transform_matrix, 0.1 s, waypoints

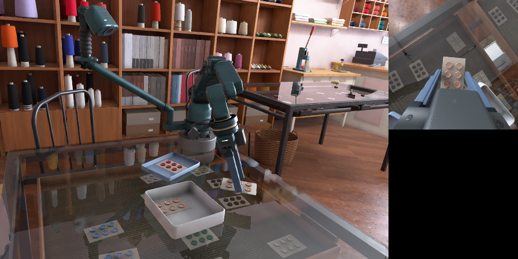R 400 -93 67, 23 27 -93, 76 -65 0, 59. Camera 936 -536 426, -83 46 -32, 46 88 8
matrix: 0.605 0.764 0.226 0.400 0.713 -0.646 0.274 -0.093 0.355 -0.004 -0.935 0.067; gripper: 0.059

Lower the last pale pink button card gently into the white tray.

matrix: 0.875 0.357 0.327 0.382 0.337 -0.934 0.119 -0.208 0.348 0.006 -0.937 0.066; gripper: 0.056
